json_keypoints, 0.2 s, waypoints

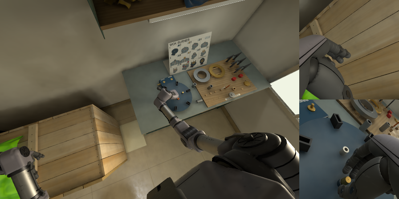R 423 -376 64, -1 1 -100, 0 -100 -1, 21, tips 16 29 124, 22 65 125, 5 64 125, -11 41 66, -27 37 60. L 410 524 293, -54 21 -81, -84 -13 52, 96, tips 15 12 123, 26 -105 124, 5 -106 125, -16 -106 122, -40 -102 103. Base. Camera 208 -29 943, 31 -19 -93, -53 -85 0
{"right": {"points": [424.2, -376.9, 184.1, 422.9, -355.2, 64.4, 423.0, -396.0, 63.9], "thumb": [15.6, 28.8, 124.2], "index": [22.0, 64.8, 125.2], "middle": [5.0, 64.4, 125.1], "ring": [-11.4, 40.6, 65.8], "little": [-27.0, 37.3, 59.5]}, "left": {"points": [475.1, 498.7, 390.3, 361.6, 516.5, 322.8, 459.3, 532.1, 262.2], "thumb": [15.0, 12.0, 123.1], "index": [25.9, -105.4, 124.4], "middle": [5.0, -106.2, 125.3], "ring": [-16.1, -106.4, 121.7], "little": [-39.7, -102.0, 103.2]}, "base": [0.0, 0.0, 0.000]}

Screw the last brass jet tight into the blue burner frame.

{"right": {"points": [422.9, -375.7, 183.9, 413.6, -357.0, 63.9, 432.4, -393.2, 63.8], "thumb": [15.5, 28.3, 124.0], "index": [22.4, 65.5, 125.1], "ring": [-11.6, 40.8, 65.3], "little": [-27.4, 37.2, 58.4]}, "left": {"points": [475.5, 498.4, 389.8, 362.0, 516.1, 322.1, 459.8, 531.6, 261.7]}, "base": [0.0, -0.5, 0.000]}
